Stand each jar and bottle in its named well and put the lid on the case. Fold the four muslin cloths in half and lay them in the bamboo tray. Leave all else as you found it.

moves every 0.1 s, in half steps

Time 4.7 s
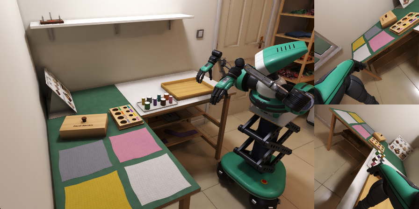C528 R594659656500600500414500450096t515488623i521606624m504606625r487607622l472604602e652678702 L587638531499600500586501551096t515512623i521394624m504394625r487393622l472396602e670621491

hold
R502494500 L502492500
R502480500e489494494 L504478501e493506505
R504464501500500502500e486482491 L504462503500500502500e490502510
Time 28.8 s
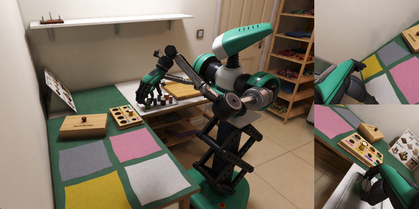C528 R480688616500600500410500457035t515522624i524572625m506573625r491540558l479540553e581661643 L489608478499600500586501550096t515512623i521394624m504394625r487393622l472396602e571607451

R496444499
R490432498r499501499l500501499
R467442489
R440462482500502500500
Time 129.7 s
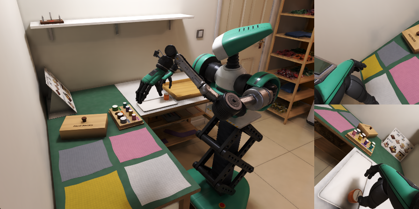C528 R515673650499600500410499457058t515510624i524583625m507584625r490540566l478539559e608657637 L489608478499600500586501550096t515512623i521394624m504394625r487393622l472396602e571607451

R523534535
R509538514
R502528502
hold
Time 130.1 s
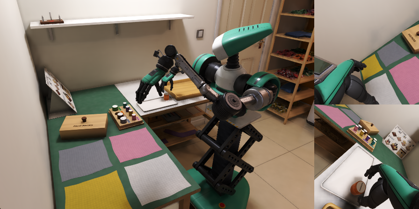C528 R518680655500600500410500457058t515510624i524583625m507584625r490540566l478539559e610658634 L489608478499600500586501550096t515512623i521394624m504394625r487393622l472396602e571607451

hold
hold
R500506498
R498514498
R498522498
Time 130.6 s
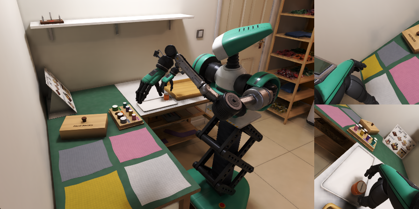C528 R518681655500600500410500457058t515510624i524583625m507584625r490540566l478539559e610658634 L489608478499600500586501550096t515512623i521394624m504394625r487393622l472396602e571607451

R498528500
R498532500
R500532500
R500524500
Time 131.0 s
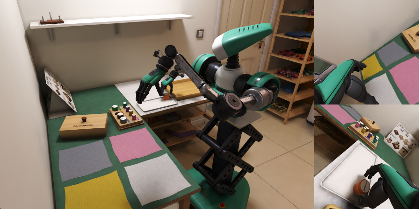C528 R517688654500600500410500457058t515510624i524583625m507584625r490540566l478539559e610660632 L489608478499600500586501550096t515512623i521394624m504394625r487393622l472396602e571607451

R500518498
hold
hold
hold
Rt500506500i500494500m500495500
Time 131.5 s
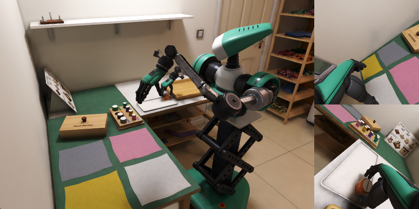C528 R517690654500600500410500457058t515510624i524583625m507584625r490540566l478539559e610660631 L489608478499600500586501550096t515512623i521394624m504394625r487393622l472396602e571607451

hold
hold
Rt500504500i500495500m500496500
Rt500504500i500495500m500496500
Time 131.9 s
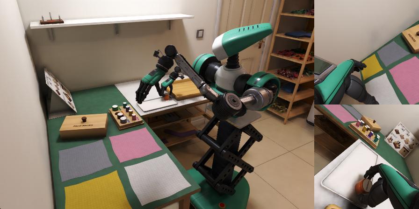C528 R517690654500600500410500457046t515516624i524577625m507578625r490540566l478539559e610660631 L489608478499600500586501550096t515512623i521394624m504394625r487393622l472396602e571607451

Rm500496500
Rt500504500i500496500m500496500
Rt500504500i500496500m500496500
Rt500504500i500496500m500496500
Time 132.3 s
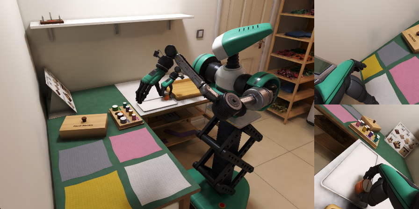C528 R517690654500600500410500457037t515520625i524571625m507573625r490540566l478539559e610660631 L489608478499600500586501550096t515512623i521394624m504394625r487393622l472396602e571607451

Rt500501500i500501500m499500500
Rt500508498i499498499m500497499r500500499l500500499
Rt501515497i499494499m500494498r500500497l501500497
Rt501519495i499491498m500491497
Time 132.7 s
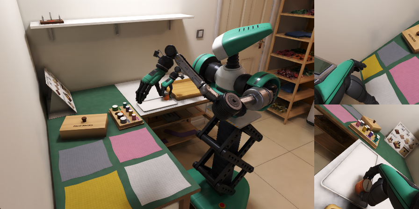C528 R517690654500600500410500457036t515522624i523571625m506573625r490540564l479539558e610660631 L489608478499600500586501550096t515512623i521394624m504394625r487393622l472396602e571607451

Rt501517496r500500497
Rt501518496i499491498m500490497r500500497l500500498
Rl500500498
Rr500500497l500500498
Rm499491498r500500497l501501498
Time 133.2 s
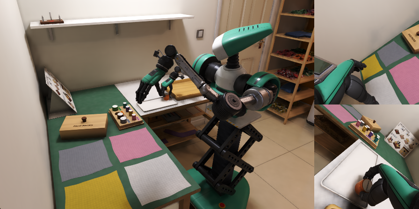C528 R517690654500600500410500457034t515522624i524570625m507573625r490540560l479540554e610660631 L489608478499600500586501550096t515512623i521394624m504394625r487393622l472396602e571607451

hold
R500494500r500501498l500501498
R500486500
R500472500
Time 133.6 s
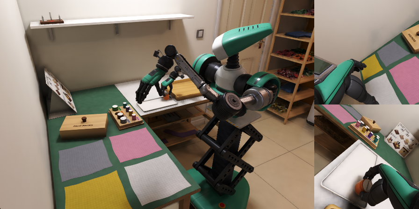C528 R517688654500600500410500457034t515522624i524570625m506573625r491541557l479541552e610660631 L489608478499600500586501550096t515512623i521394624m504394625r487393622l472396602e571607451

R500460500r499501499l500501499
R500448500
R500438500
R498432500r500501499l500500499
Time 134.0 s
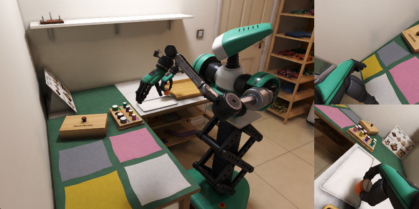C528 R517677654500600500410500457034t515522624i524570625m506573625r490542557l478542551e609657635 L489608478499600500586501550096t515512623i521394624m504394625r487393622l472396602e571607451

R493432494
R481446484
R463468470
R451486461
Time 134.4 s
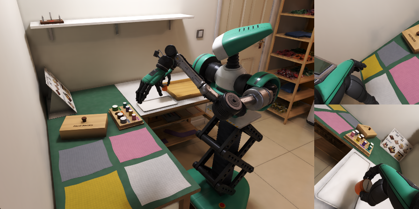C528 R512667650500600500410500457034t515522624i524570625m506573625r490542556l478542551e605655640 L489608478499600500586501550096t515512623i521394624m504394625r487393622l472396602e571607451

R445494458
R446498456
R448500457e465492521
R448500457
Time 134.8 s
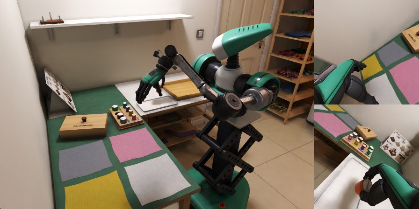C528 R500667641500600500410500457034t515522624i524570625m506573625r490542556l478542551e597654645 L489608478499600500586501550096t515512623i521394624m504394625r487393622l472396602e571607451

R448500457
R446498456
R446498456
R448500457
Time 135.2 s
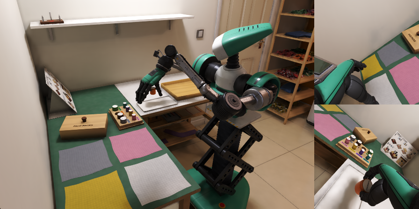C528 R489667632500600500410500457034t515522624i524570625m506573625r490542556l478542551e587652649 L489608478499600500586501550096t515512623i521394624m504394625r487393622l472396602e571607451

R448500457
R448498457
R446498456500502502500
R446498456
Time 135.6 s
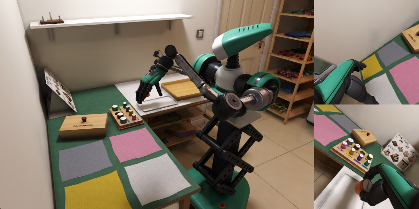C528 R477667623500600500409500458034t515522624i524570625m506573625r490542556l478542551e576650652 L489608478499600500586501550096t515512623i521394624m504394625r487393622l472396602e571607451

R448500457
R448500457e445474509
R448500457
R448498457
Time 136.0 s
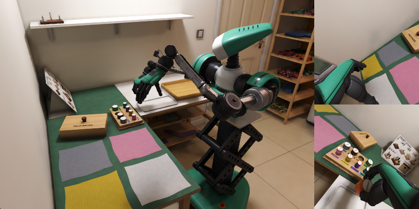C528 R466667614500600500409500458034t515522624i524570625m506573625r490542556l478542551e564645654 L489608478499600500586501550096t515512623i521394624m504394625r487393622l472396602e571607451

R448498457t500517496m500490497r500501500
R448498457
R448500457
R446498456
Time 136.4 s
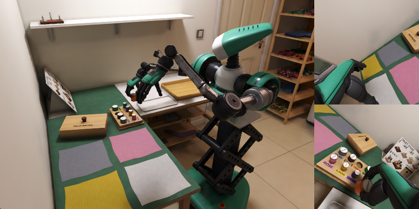C528 R454667604500600500409500458034t514522624i524570625m506573625r490543556l478542551e551638654 L489608478499600500586501550096t515512623i521394624m504394625r487393622l472396602e571607451

R446498456e440442494
R448498457e442434492
R448500457e442426486
R448500457e443416480
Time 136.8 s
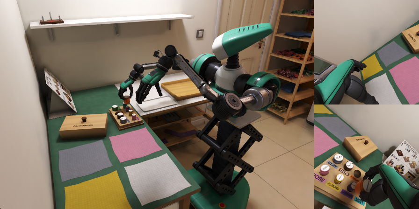C528 R443667595500600501409500458034t514522624i524570625m506573625r490543556l478542551e538624652 L489608478499600500586501550096t515512623i521394624m504394625r487393622l472396602e571607451

R445498458
R447502461
R447502461498502502500
R456518465
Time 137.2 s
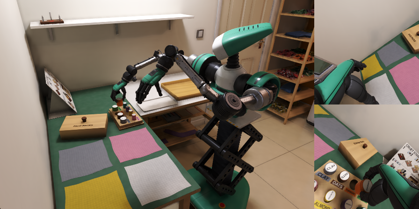C528 R431668587500600500409500458034t514522624i524570625m506573625r490543556l478542551e525603643 L489608478499600500586501550096t515512623i521394624m504394625r487393622l472396602e571607451

R472540476
R488552489
R496548497
R500536500
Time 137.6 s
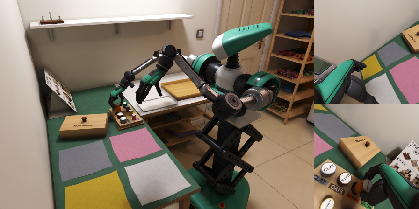C528 R429678584500600500409500458034t514522624i524570625m506573625r490543556l478542551e519600636 L489608478499600500586501550096t515512623i521394624m504394625r487393622l472396602e571607451

R502526500
R500514500
R500506500
hold
